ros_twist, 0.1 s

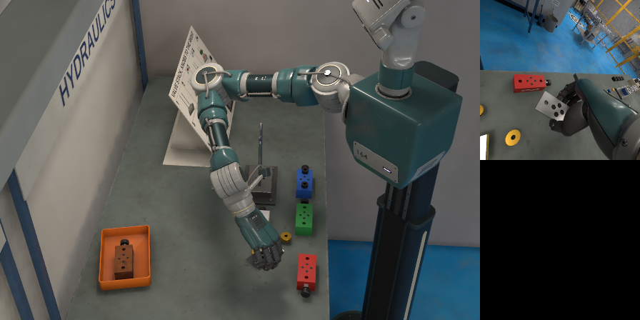R 350 -95 99, -3 -1 -100, -5 100 -1, 41, tips 15 18 124, 21 74 126, 4 74 125, -12 74 122, -28 70 109. Base. Camera 1114 731 1334, -49 -59 -64, -76 65 -1

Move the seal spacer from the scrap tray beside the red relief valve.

twist: {linear: {x: -0.074, y: 0.084, z: 0.004}, angular: {x: 0.01, y: 0.01, z: 0.70}}
gripper: {position: 0.027}
thumb: {thumb_x: 0.000, thumb_y: 0.000, thumb_z: 0.000}
index: {index_x: 0.000, index_y: 0.000, index_z: 0.000}
middle: {middle_x: 0.000, middle_y: 0.000, middle_z: 0.000}
ring: {ring_x: 0.000, ring_y: 0.000, ring_z: 0.000}
little: {little_x: 0.000, little_y: 0.000, little_z: 0.000}
cmd_vel: {linear: {x: 0.000, y: 0.000}, angular: {z: 0.00}}
